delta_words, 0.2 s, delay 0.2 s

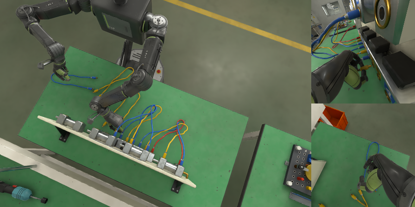R -522 1110 406, 33 76 -56, -77 56 31, 15, tips 17 26 107, 17 68 107, 7 43 74, -10 40 66, -22 39 59. L -233 1216 125, -1 90 -44, -93 16 35, 2, tips 18 -34 106, 19 -57 108, 7 -45 62, -10 -44 55, -22 -42 50. Base. Camera 2110, 0 97 24, 100 0 0

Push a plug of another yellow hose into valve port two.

R right 0 open 1t500499500i500501500m500500500r500500500l501500500 L left 3 down 1 near 2 tipaway 0 close 2t501491495i502510494m500500501r500500501l500500501 B500500500
